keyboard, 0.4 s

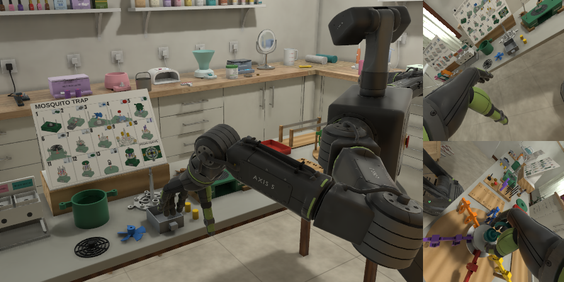R 588 518 1612, 0 100 0, -87 0 -50, 44, tips 15 18 125, 22 76 126, 4 77 126, -13 77 122, -28 79 110. L -49 427 723, 0 100 0, 64 0 -76, 96, tips 15 12 123, 21 -106 124, 4 -106 125, -13 -107 122, -28 -104 102. Base. Camera 646, -1 33 94, 100 2 0

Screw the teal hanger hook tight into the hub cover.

R> w1 q37 x10 thumb 0 9 0 index -1 -8 0 middle 0 -8 0 ring 0 -8 0 little 0 -6 1
